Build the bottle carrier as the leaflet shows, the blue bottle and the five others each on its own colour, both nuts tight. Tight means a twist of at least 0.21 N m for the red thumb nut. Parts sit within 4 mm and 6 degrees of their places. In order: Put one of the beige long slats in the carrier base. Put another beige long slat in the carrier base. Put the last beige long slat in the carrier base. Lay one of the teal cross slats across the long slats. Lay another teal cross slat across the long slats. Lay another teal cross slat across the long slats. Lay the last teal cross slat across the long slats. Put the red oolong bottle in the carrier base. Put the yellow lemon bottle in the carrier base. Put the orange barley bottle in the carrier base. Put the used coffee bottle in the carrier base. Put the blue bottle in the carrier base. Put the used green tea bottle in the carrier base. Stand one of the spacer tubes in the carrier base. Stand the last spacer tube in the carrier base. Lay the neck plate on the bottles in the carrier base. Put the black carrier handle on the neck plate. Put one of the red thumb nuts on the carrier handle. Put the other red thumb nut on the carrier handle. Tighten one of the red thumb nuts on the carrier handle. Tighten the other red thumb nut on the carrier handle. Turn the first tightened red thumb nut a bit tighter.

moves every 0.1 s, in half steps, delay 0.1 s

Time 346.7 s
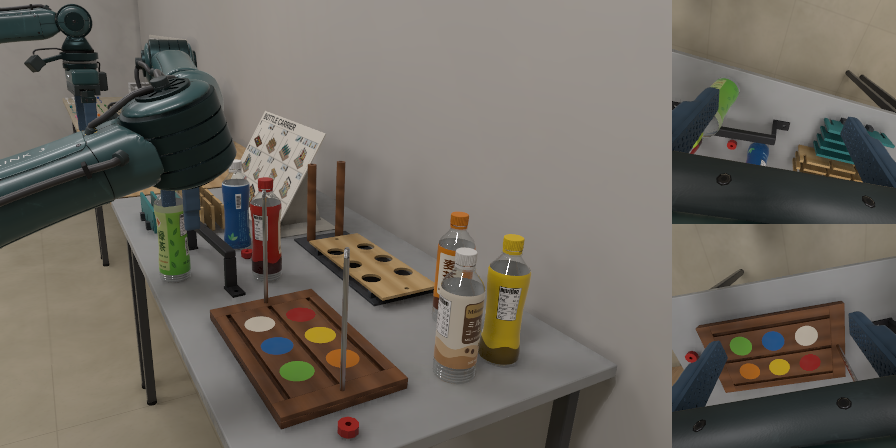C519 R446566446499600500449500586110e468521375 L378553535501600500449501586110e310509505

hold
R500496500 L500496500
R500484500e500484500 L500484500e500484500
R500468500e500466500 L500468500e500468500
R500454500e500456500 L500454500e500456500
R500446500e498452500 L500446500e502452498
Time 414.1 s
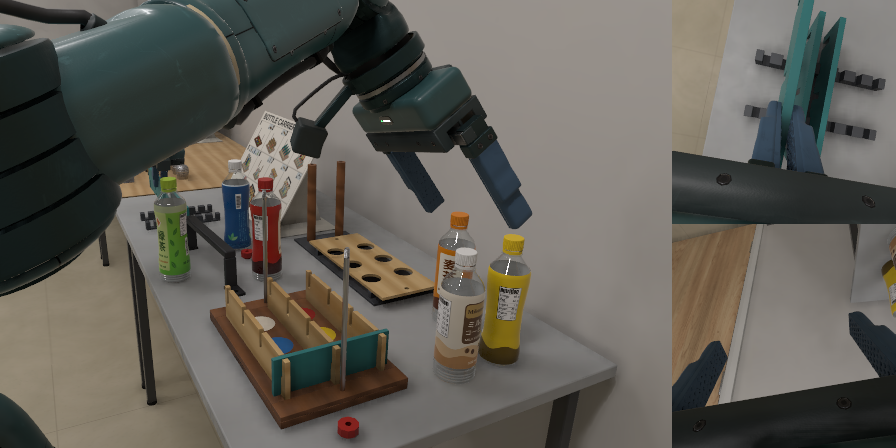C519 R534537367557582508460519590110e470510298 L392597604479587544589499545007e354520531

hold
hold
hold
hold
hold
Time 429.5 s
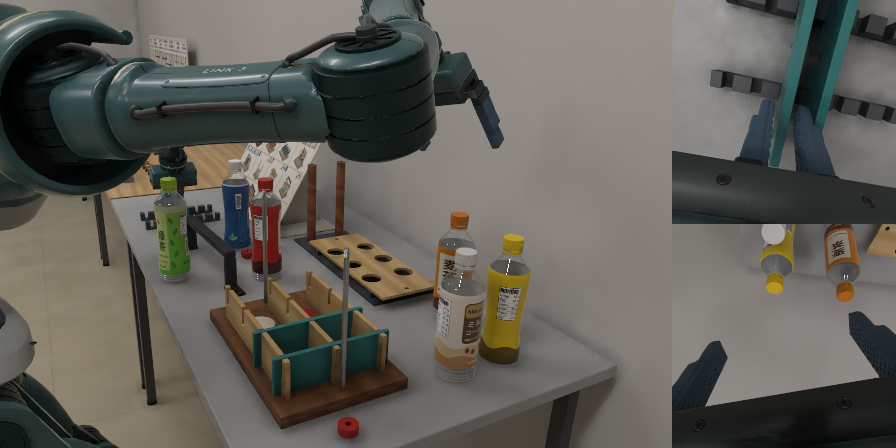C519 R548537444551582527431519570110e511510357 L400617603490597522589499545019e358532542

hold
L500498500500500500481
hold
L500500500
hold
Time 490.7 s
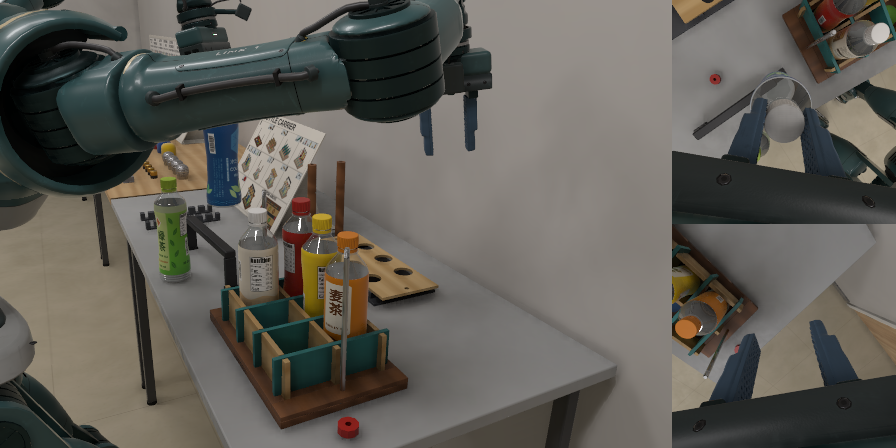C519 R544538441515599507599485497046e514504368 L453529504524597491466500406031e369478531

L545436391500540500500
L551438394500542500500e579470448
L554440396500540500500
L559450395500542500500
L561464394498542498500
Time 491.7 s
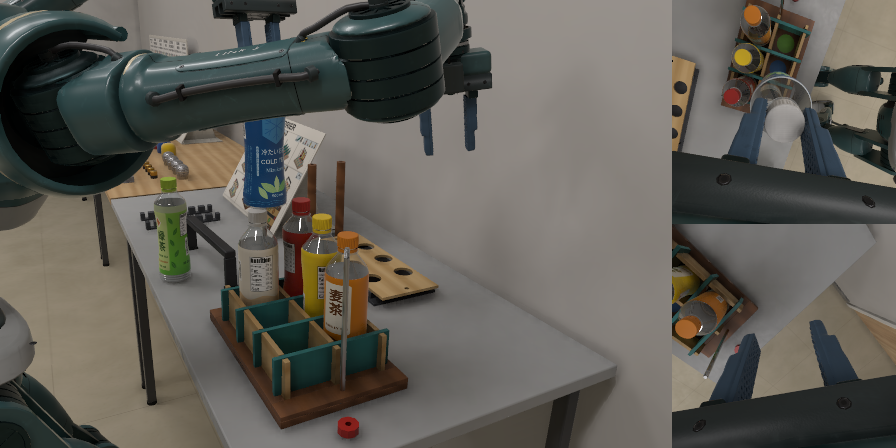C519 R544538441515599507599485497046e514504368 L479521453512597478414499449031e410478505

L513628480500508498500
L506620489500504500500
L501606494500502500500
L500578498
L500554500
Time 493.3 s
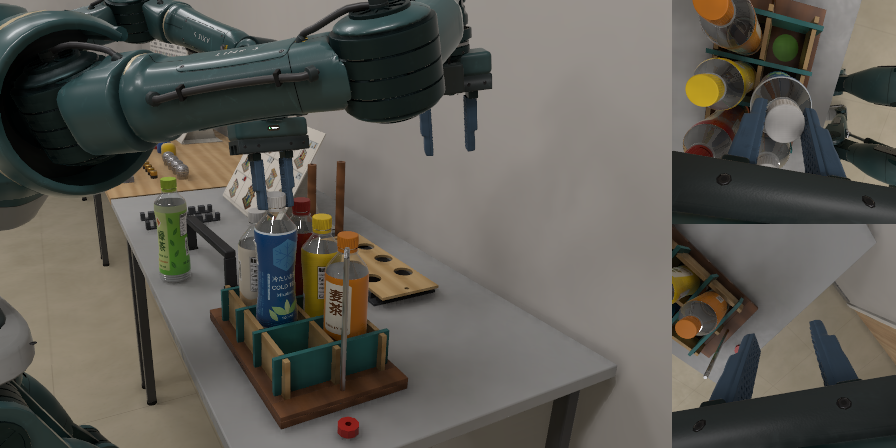C519 R544538441515599507599485497046e514504368 L481565449511597477411500454031e417495507

L500546500
L500534500
L500526500
L500520500
L500512500
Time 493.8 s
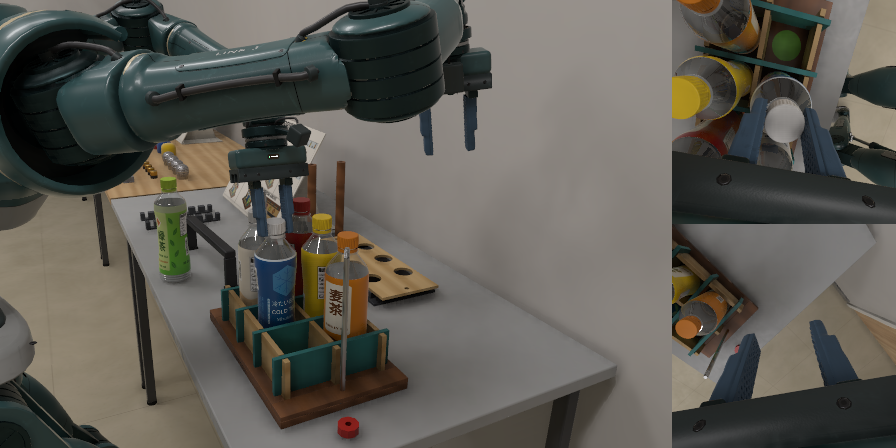C519 R544538441515599507599485497046e514504368 L481574449511597477411500454031e419500507

L500504500
hold
hold
L500504500500500500515
hold
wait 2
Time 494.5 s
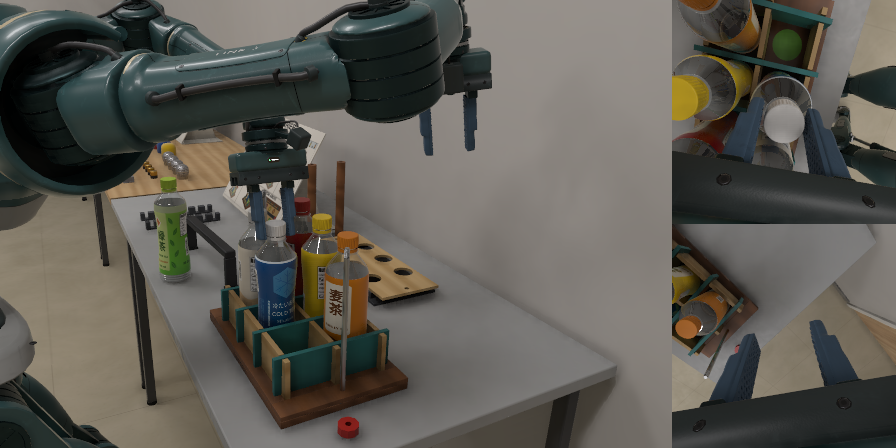C519 R544538441515599507599485497046e514504368 L481575449511597477411500454045e419500507

hold
hold
L500488500
L500468500
L498452502
L493450509
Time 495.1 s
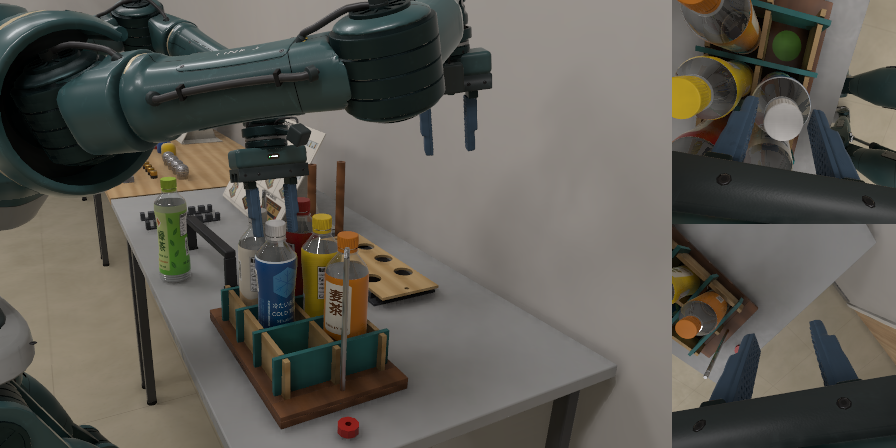C519 R544538441515599507599485497046e514504368 L481570449511597477411500454046e418498507

L482458523496500499510
L463472545493500497500
L444484568489500496500
L431492585487500494500
L422496594485500492500e390510591
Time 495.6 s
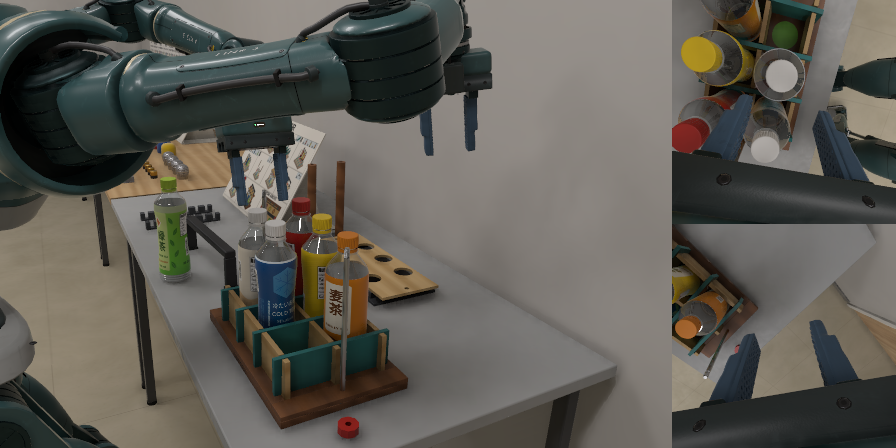C519 R544538441515599507599485497046e514504368 L472562460514595472411500454056e403495523

L419498597485500492500
L417498599485500494500
L419500599485502494500
L419500599485502494500
L419498599487500494500e367536530
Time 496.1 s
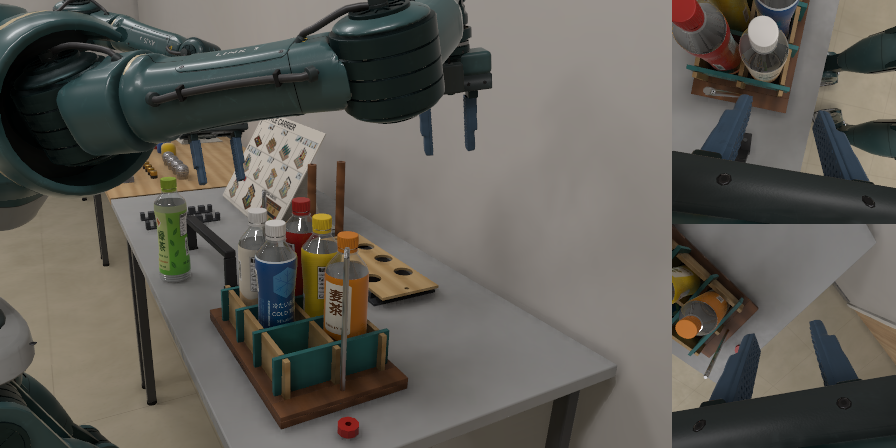C519 R544538441515599507599485497046e514504368 L452561485521589459411500455056e369503541

L419498597487500494500e373530515
L419500597485500492500e381534504
L419502597485500494500e388534494
L421504596485500494500e405530488
L431510585487502494500e427526486
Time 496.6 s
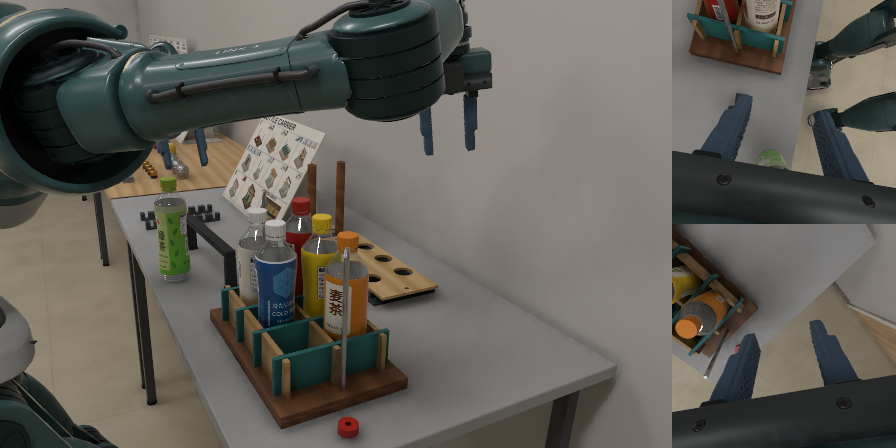C519 R543538441515599507599485497046e514504368 L431561510527581448411500454056e338512541

L448516565491502495500
L466526542494500499500
L485534519
L497530507500500500500
hold
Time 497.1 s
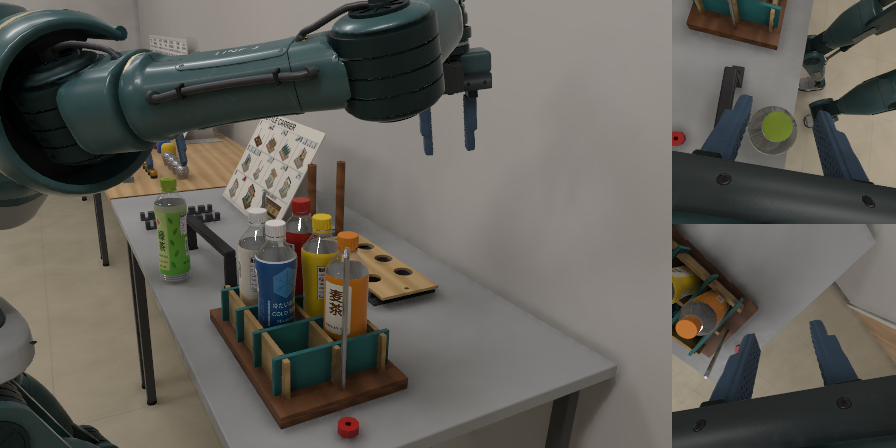C519 R544538441515599507599485497046e514504368 L421567523529576443411500454056e332516539

L500504500
hold
hold
L500518500
L500536498
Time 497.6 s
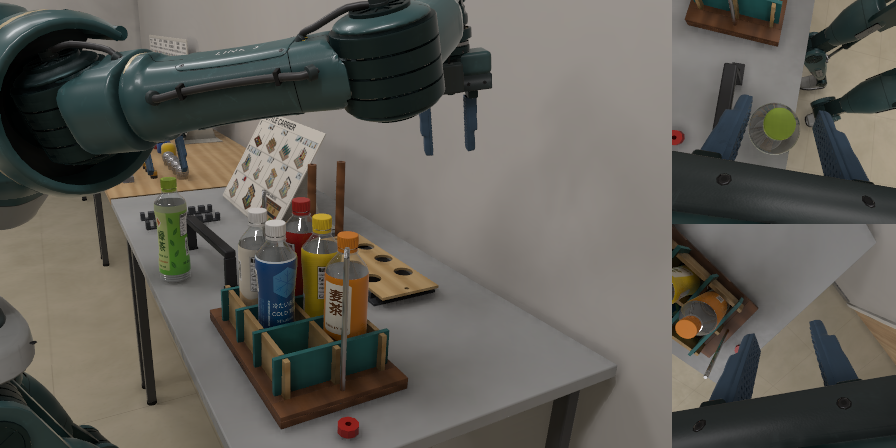C519 R544538441515599507599485497046e514504368 L421569523529577443411500455056e332516539

L500544498
L500538500
L500524500
hold
hold
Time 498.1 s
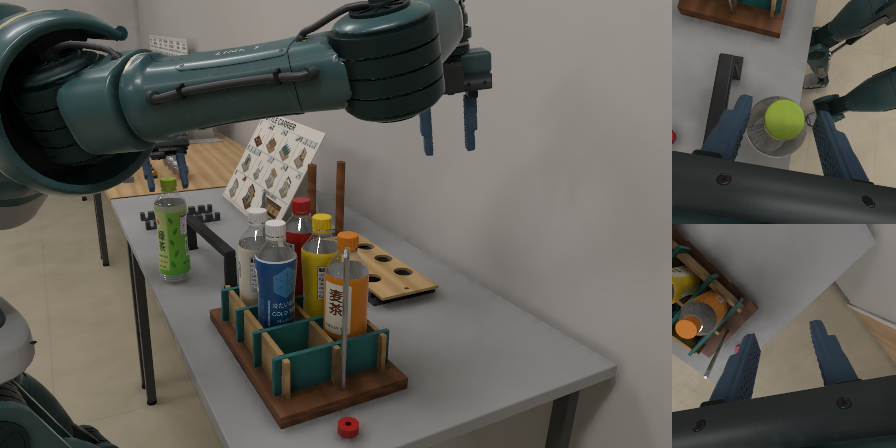C519 R544538441515599507599485497046e514504368 L421576522529577443411500455056e333519540

L500500500500500500460
L500500500500500500460
L500500500500500500460
L500500500500500500460
L500500500500500500462
hold
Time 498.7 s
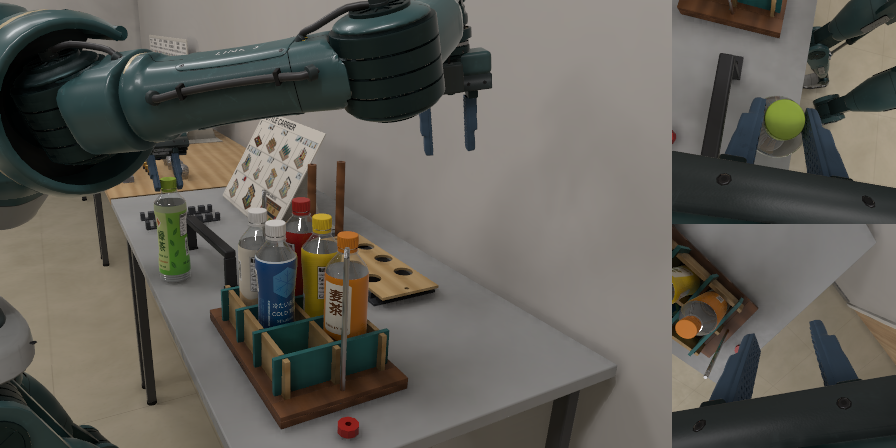C519 R544538441515599507599485497046e514504368 L421576522529577443411500455031e333519540

L500498500
L500488500
L500474500
L500466500
L502464500
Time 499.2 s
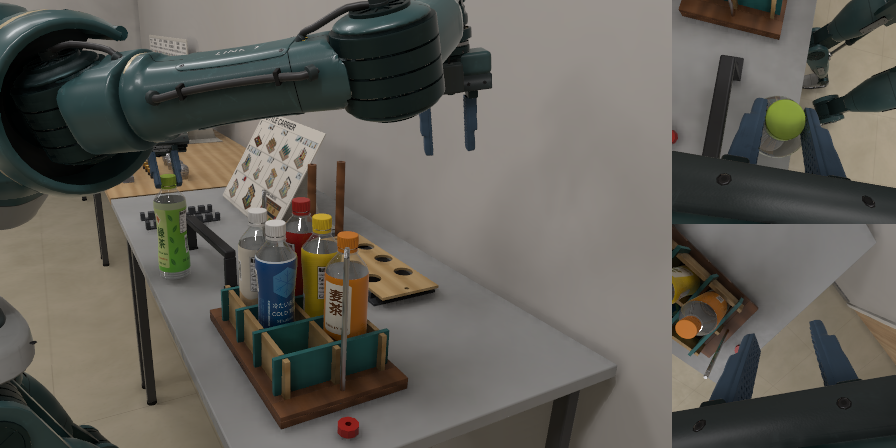C519 R544538441515599507599485497046e514504368 L421573522529577443411500455031e332518539

L500466500
L500472500e498484498
L500482500
hold
L500500500
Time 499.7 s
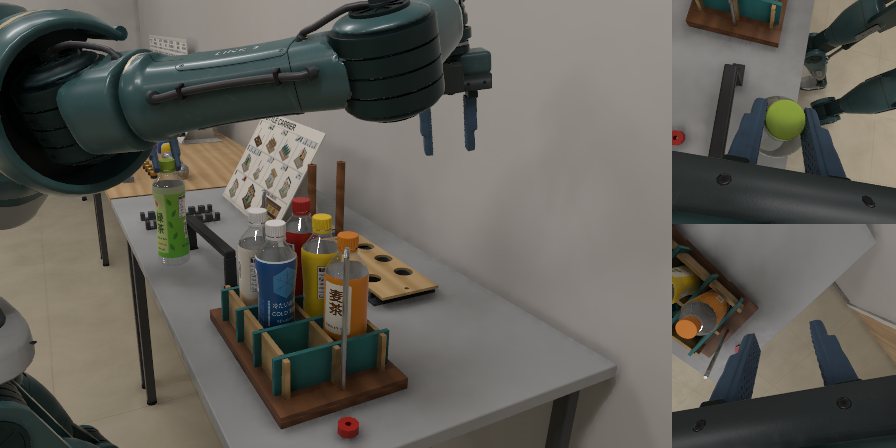C519 R544538441515599507599485497046e514504368 L421566522529577443411500455031e332515539

hold
hold
hold
L506484487
L511466470
L523446443
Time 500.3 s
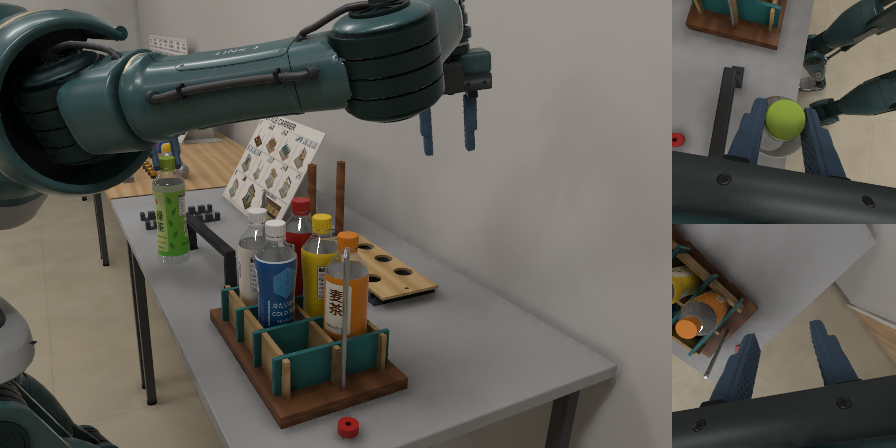C519 R544538441515599507599485497046e514504368 L422563520529577443411500455031e332514539

L531436420
L536432403
L539430396e544462507
L543430391e556452505
L545432391
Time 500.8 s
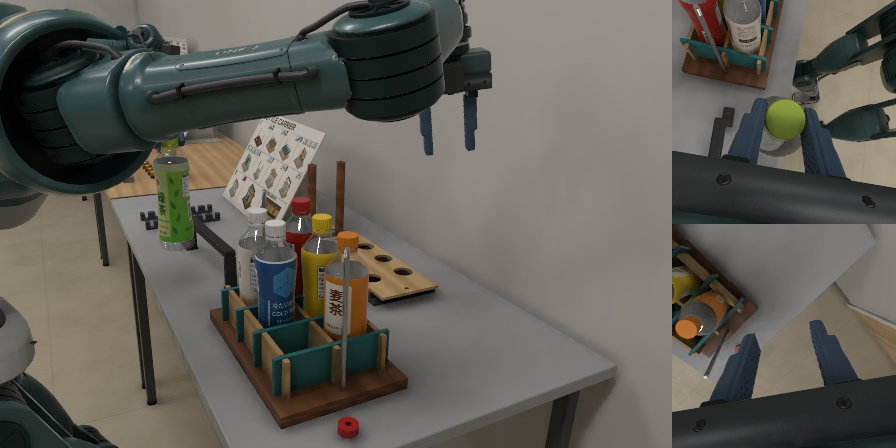C519 R543538441515599507599485497046e514504368 L431546495529577444411500455031e341506541

L549432392
L556430395
L560430401
L565430406e597436472
L572430409e599434461
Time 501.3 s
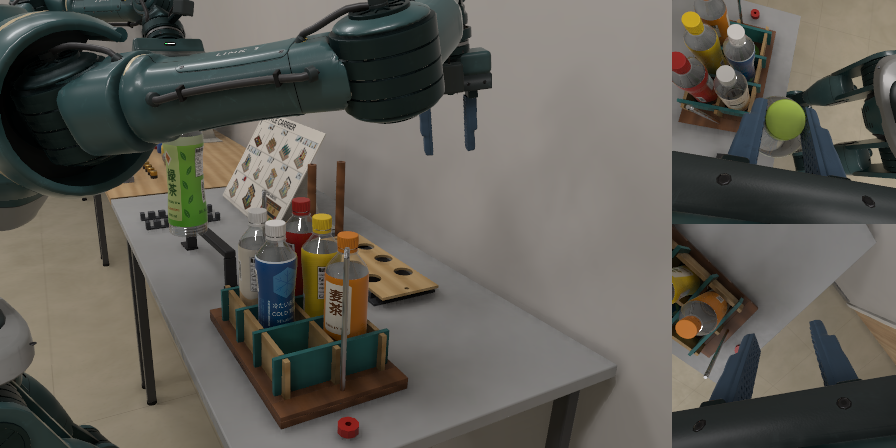C519 R544538441515599507599485497046e514504368 L445529468528577443411500455031e365491538

L579430412
L584430419
L588432422
L593438426
L597450427e590472420
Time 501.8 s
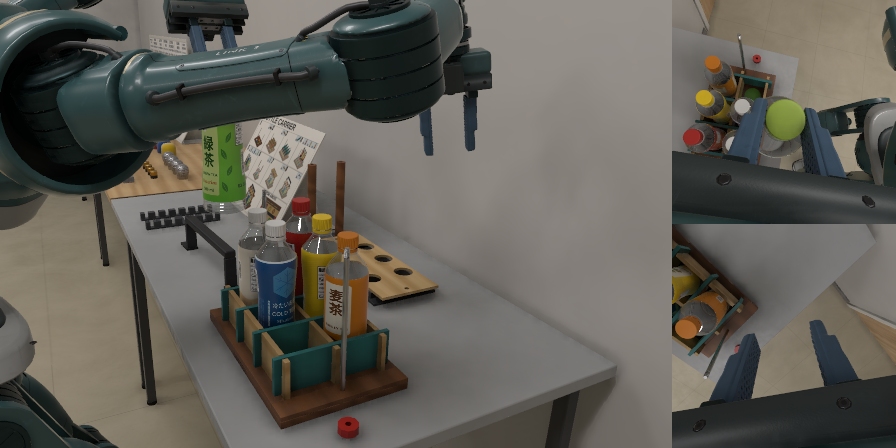C519 R544538441515599507599485497046e514504368 L467511447528577443411499455031e391479522

L596484431e584488423
L591524438e578510432
L575570451
L555604466
L535626480
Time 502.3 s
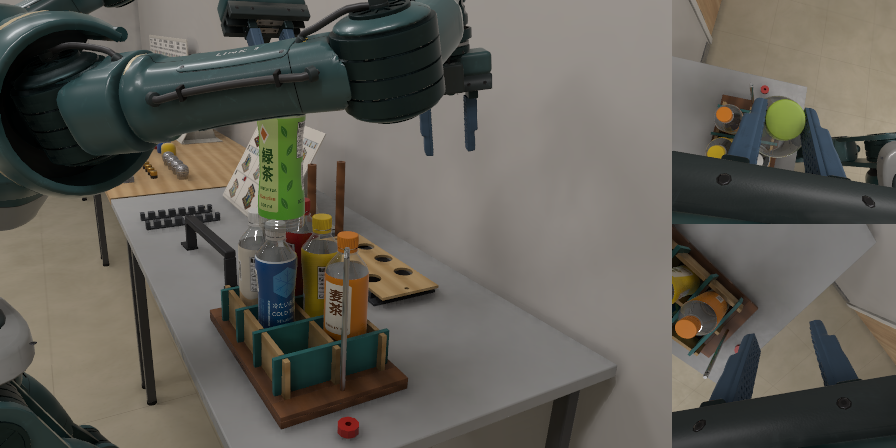C519 R544538441515599507599485497046e514504368 L488520431528577443411499455031e411482507

L522632488
L511628494
L506614497
L502586500e511532502
L500558502
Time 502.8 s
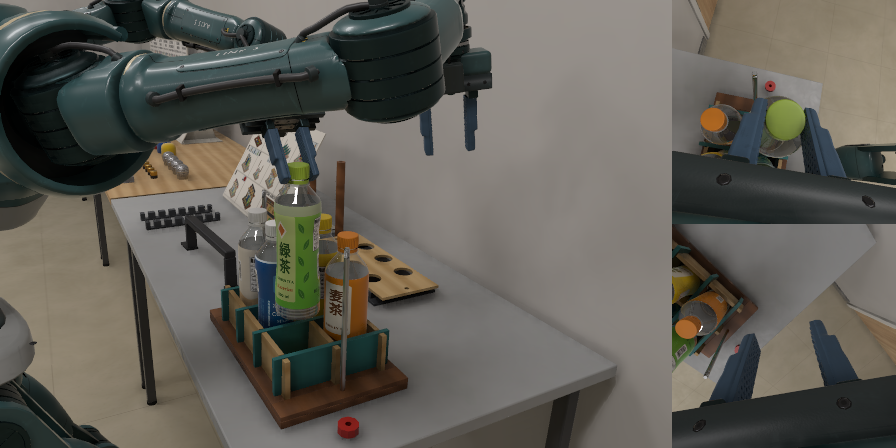C519 R544538441515599507599485497046e514504368 L491550429529577443411499455031e417496507

L498528502
hold
hold
L500500500
L500502500
L500514500
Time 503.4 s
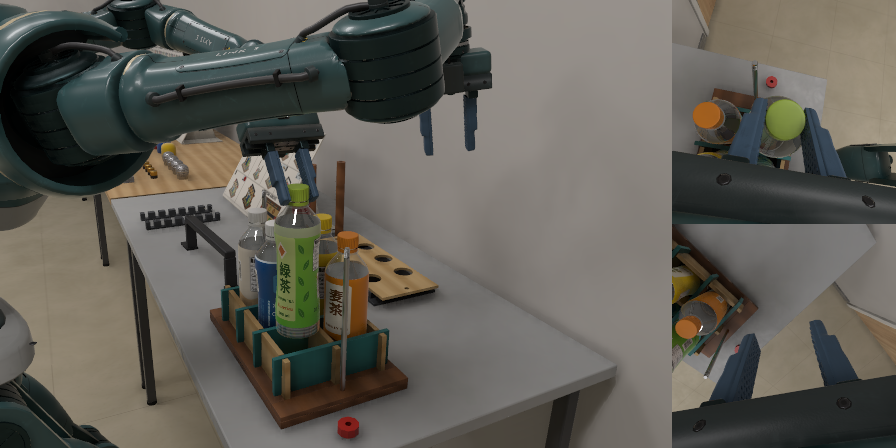C519 R544538441515599507599485497046e514504368 L491554430529577443411500455031e418497507

L500528500500500498500
L500536500
L500538500
L500546500
L500552500
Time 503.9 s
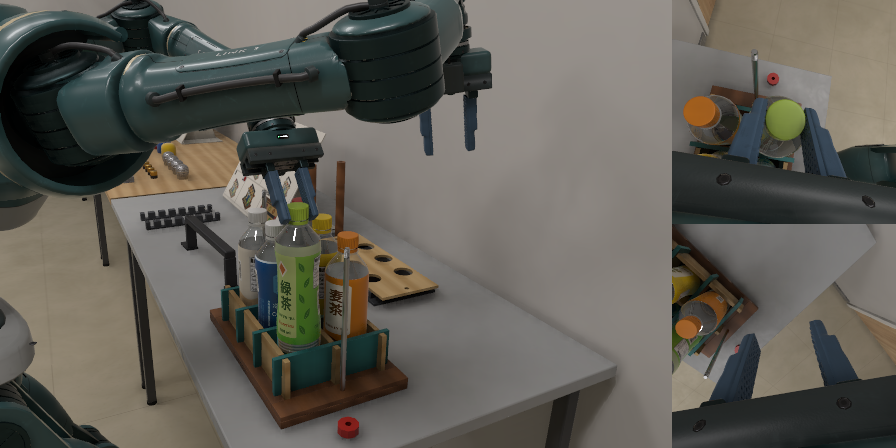C519 R544538441515599507599485497046e514504368 L491563429529576442411500455031e419502508

L500546500
L500534500
L500524500
L500520500
L500512500
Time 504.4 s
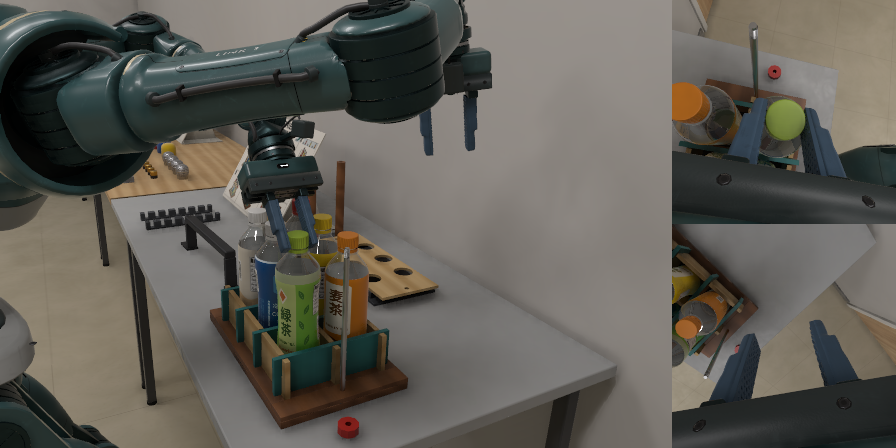C519 R544538441515599507599485497046e514504368 L491572430530576443411500454031e420507507

hold
hold
L498504500500500500515
hold
hold
hold
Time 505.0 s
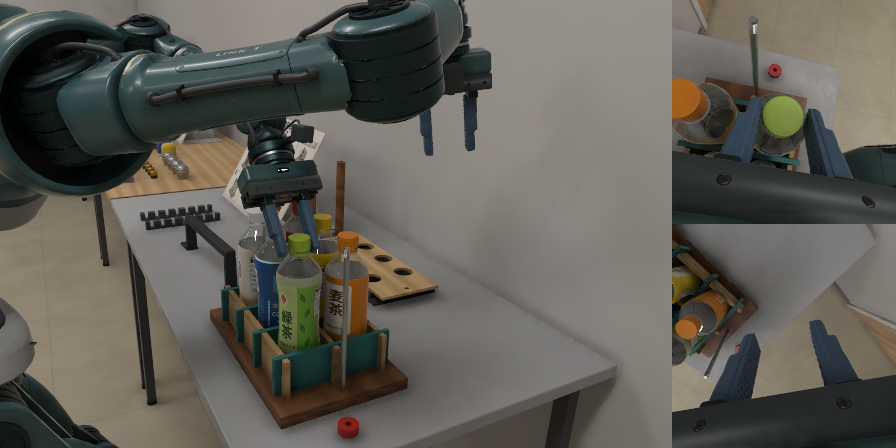C519 R544538441515599507599485497046e514504368 L491572430530576442411500454046e420507507

L500496500
L500482500
L500466500
L500448500
L502440500
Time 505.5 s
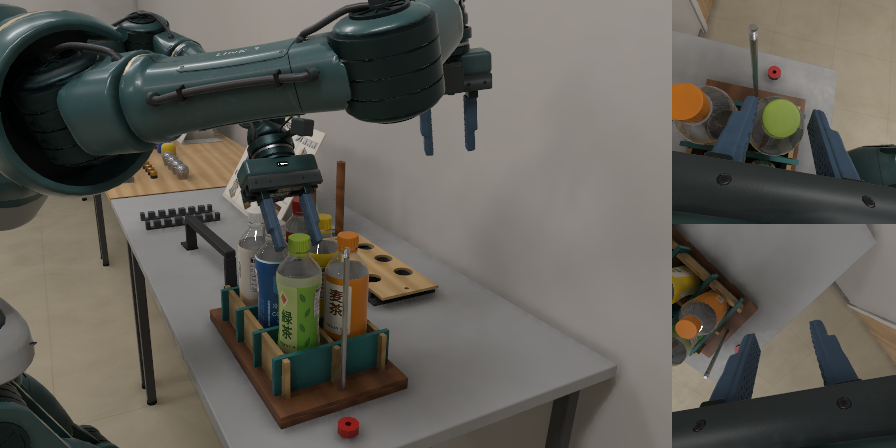C519 R544538441515599507599485497046e514504368 L491568430530576442411500455046e419504508

L502446500
L500460500
L500478500
hold
hold
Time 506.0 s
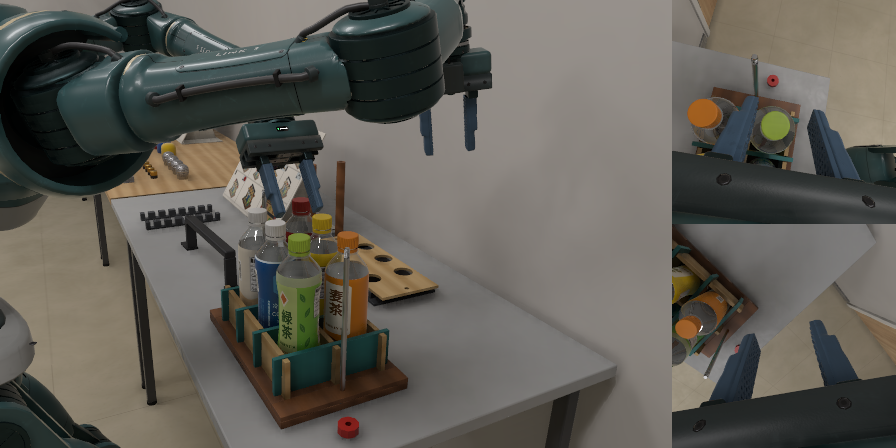C519 R544538441515599507599485497046e514504368 L491557430530576443411500454046e418499508

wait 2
B500500499
B503502490
B508505475
B514508458
B520510444
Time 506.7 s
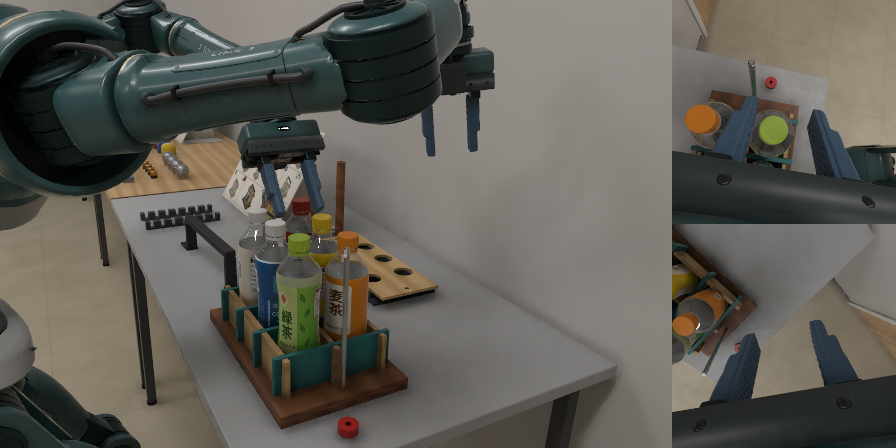C519 R545538436515599506599485492046e511504364 L492557427527576441409500459046e425499509

B523511434
B524511431
B523511433
B520510441
B515508454
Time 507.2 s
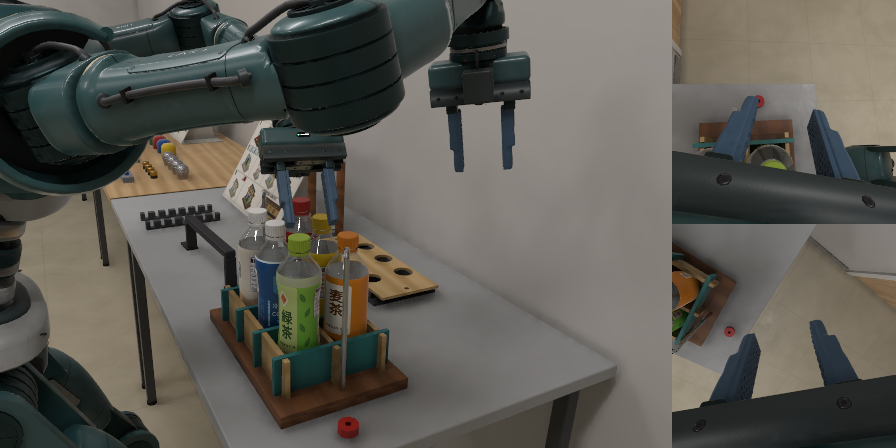C519 R550538412516599503594485470046e499504349 L496557415512576437402500481046e450499510

B510505471
B504502487
hold
hold
hold
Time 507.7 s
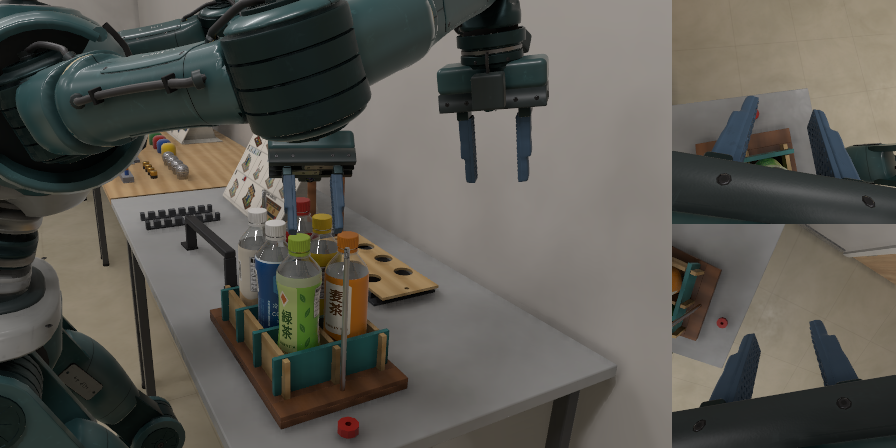C519 R550538404516599502592485463046e496504346 L497557411508576436401500488046e455499510

hold
hold
hold
L499494518504502501500
L497488543508506501500
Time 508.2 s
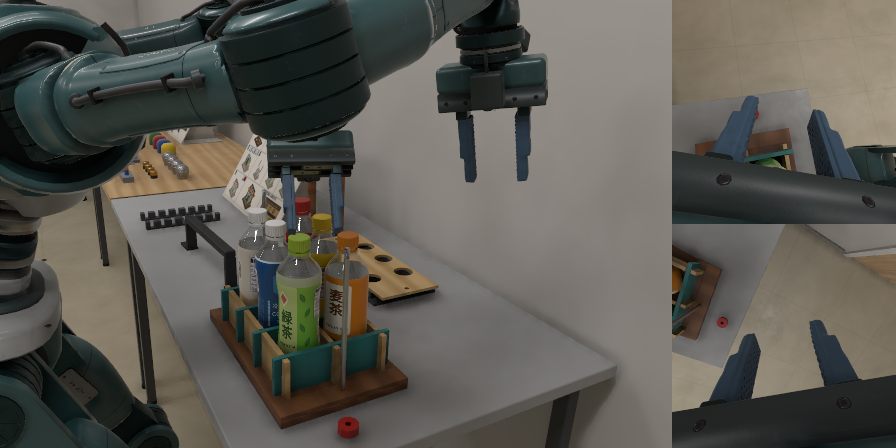C519 R550538404516599502592485463046e496504346 L496557412507577437401500489046e455499510

L497488578514510502500
L493496605521512503500
L493504625525514502500
L492508635527516502500
L493510641529516501500e465482559
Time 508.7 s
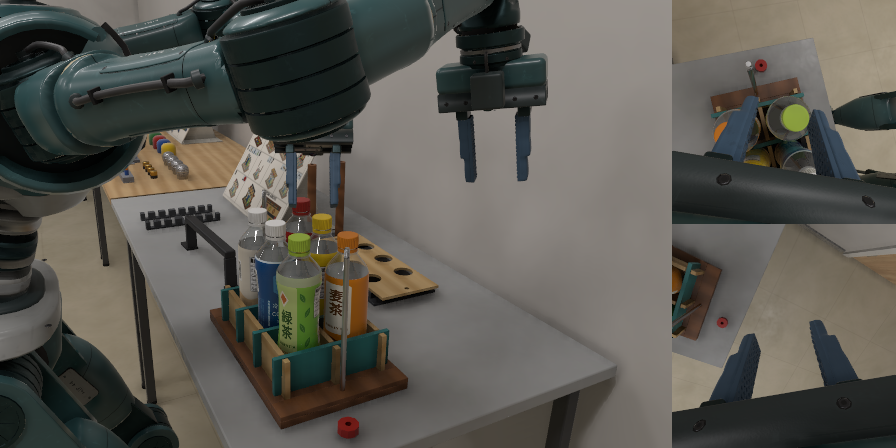C519 R550538404516599502592485463046e496504346 L495556439501587451400501500046e449496525

L494512643528516499500e464480553
L494512643528516499500
L494512643528518499500
L495510643530518497500
L495512643530516497500
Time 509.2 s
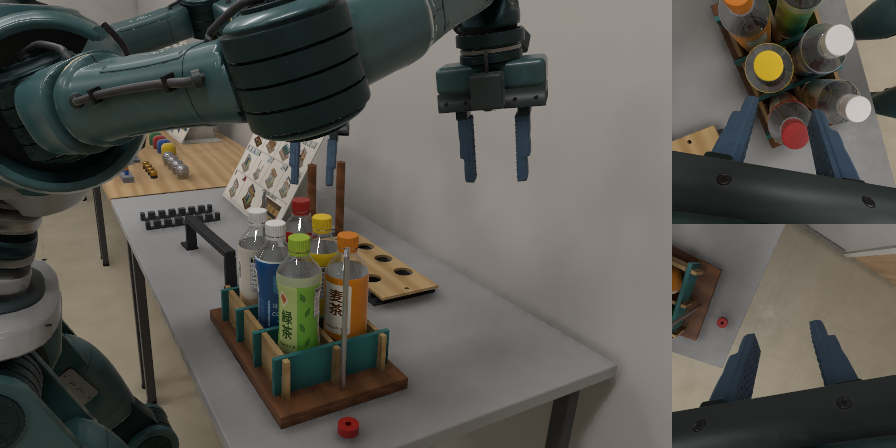C519 R550538404516599502592485463046e496504346 L494559476497596474401501515046e439493538

L495512643528516495500e460486537
L495510643528516495500
L495508643529516493500
L497508640529516493500
L497510640527516493500
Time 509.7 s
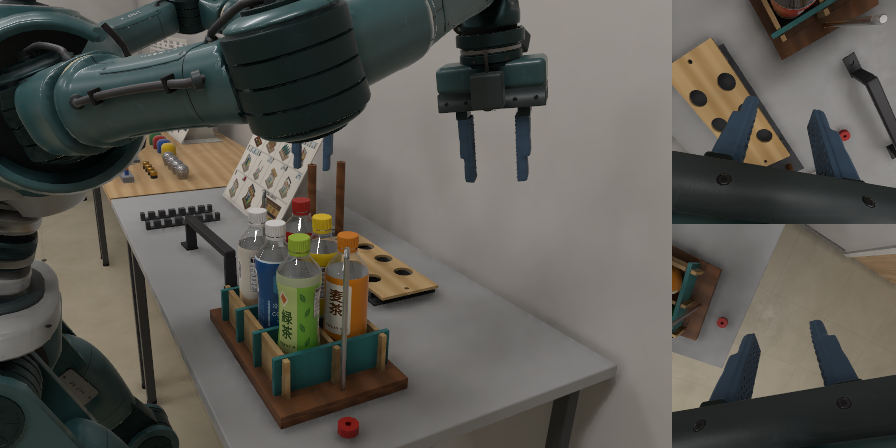C519 R550538404516599502592485463046e496504346 L493561512501600498404501529046e428491548

L497510642527516493500e459498531
L499508640527516491500e456498530
L499506640527516489500e456504530
L499508640526516487500e456510530
L499510640526516487500e456512528
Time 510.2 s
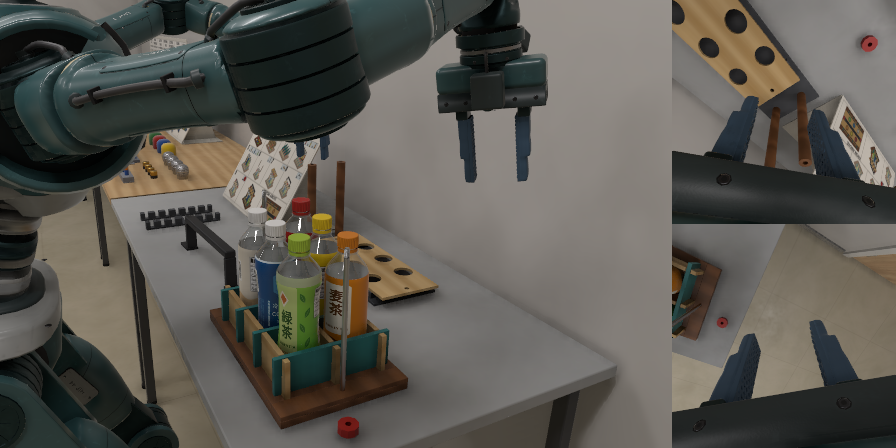C519 R550538404516599502592485463046e496504346 L493564549511597521410501543046e417492556

L500512636524516488500e457528532
L499514628522516488500e461538531
L500518608518512489500
L499522579515510491500
L501528542509506494500
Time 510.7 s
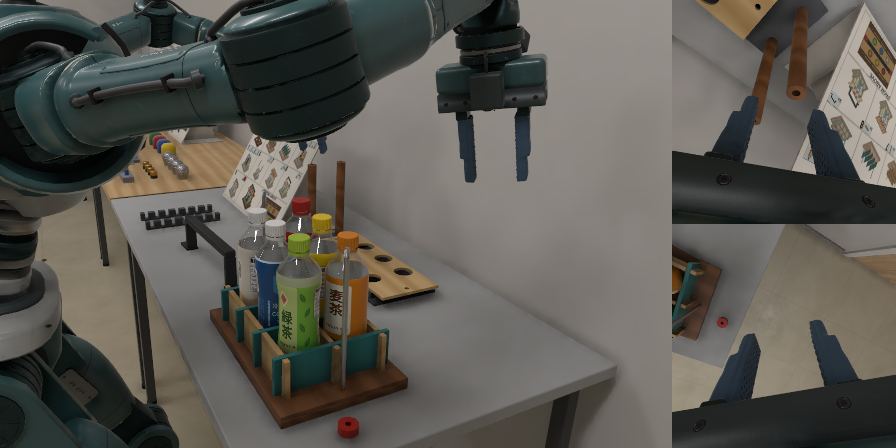C519 R550538404516599502592485463046e496504346 L493568579523591535416501554046e407499563

L501534516
L502524502
hold
hold
hold
L498512500
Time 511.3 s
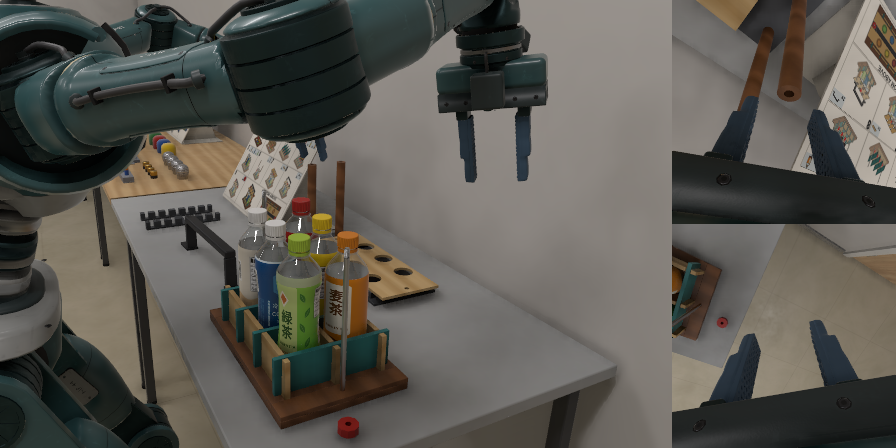C519 R550538404517599502592485463046e496504346 L493572581525590537416501554046e408501563

L498526502
L498538502e503530506
L500538502e505532505
L498534500
L500526500
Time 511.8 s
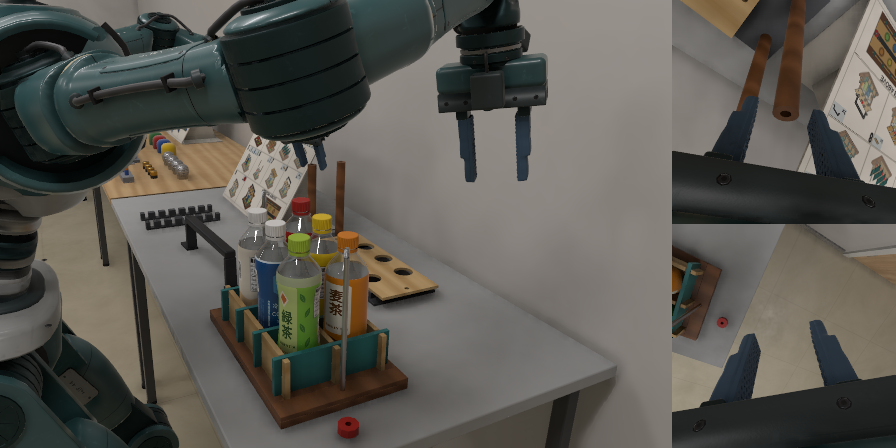C519 R550538404517599502592485463046e496504346 L493580581524590536416501554046e408507564

L500516500
hold
hold
L500500500500500502460
L500500500500500502460
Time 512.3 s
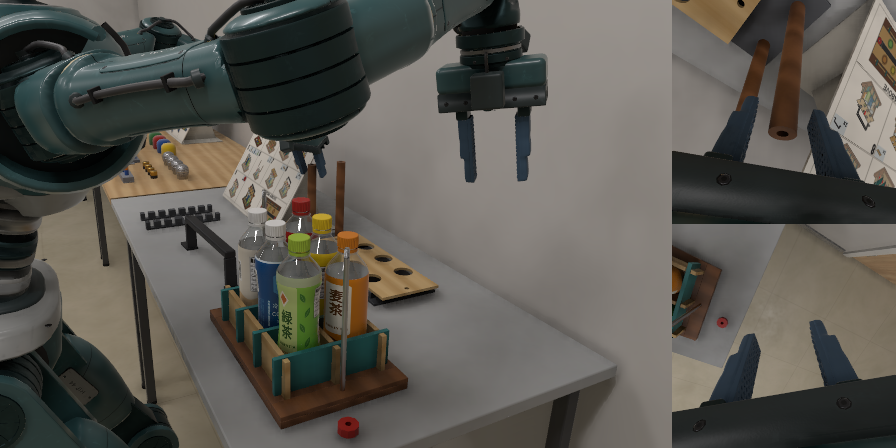C519 R550538404516599502592485463046e496504346 L493582581525590537416501554044e409508564

L500500498500500500460
hold
L500500500
hold
L500498500
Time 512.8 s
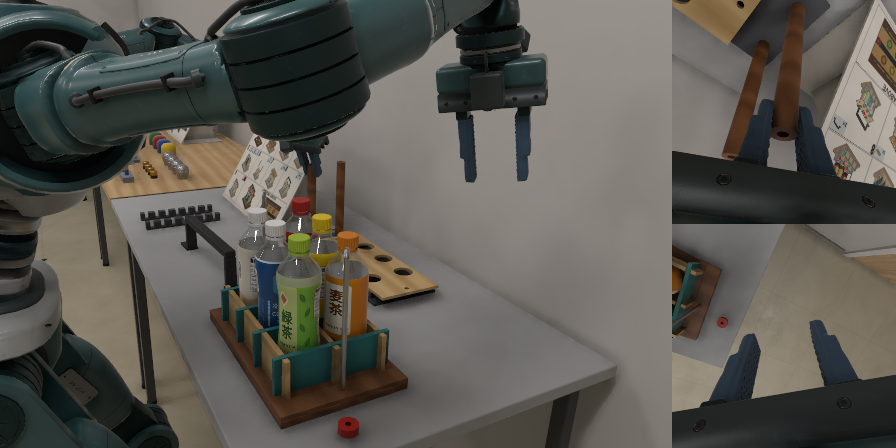C519 R550538404516599502592485463046e496504346 L493583581524590537416501554020e409508564

L500486500
L500470500
L500458500
L500454500
L500456500
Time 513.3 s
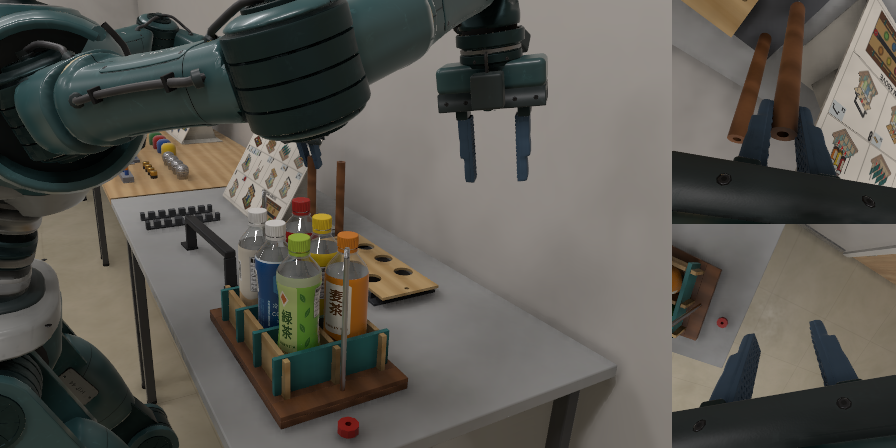C519 R550538404516599502592485463046e496504346 L493575581524590537416501554020e407505564

L500464500
L500480500
hold
hold
hold
hold
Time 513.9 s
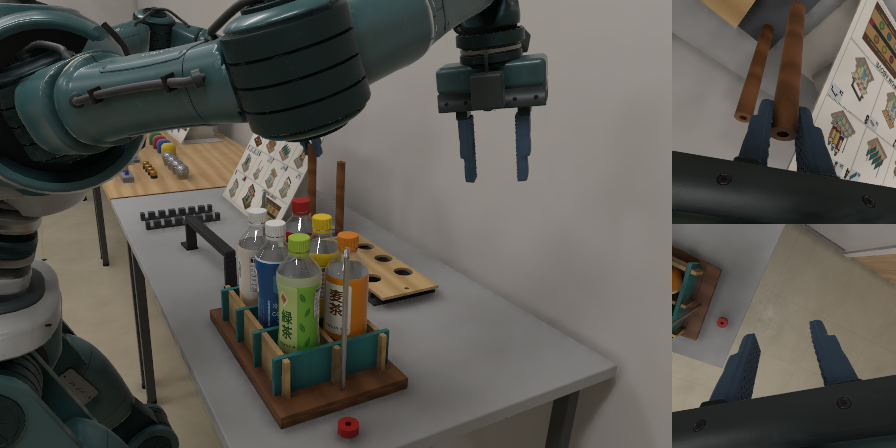C519 R550538404516599502592485463046e496504346 L493570581524590537416501554020e407503564

L500500500
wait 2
L502484486500504500500
L504468465500510500500
L507450434500518500500
L511444409500524500500
L514438390500530500500e506462487
L517438382500532500500
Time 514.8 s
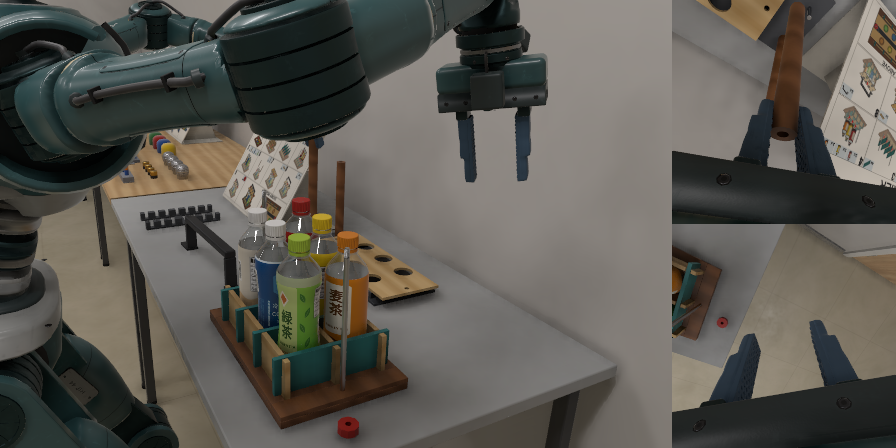C519 R550538404516599501592485463046e496504346 L495560566530590533425500566020e406497562

L516436378500534500500
L516440376500536500500
L515440374498536500500
L515442374498534502500e533462468
L515444374500534500500e538462463
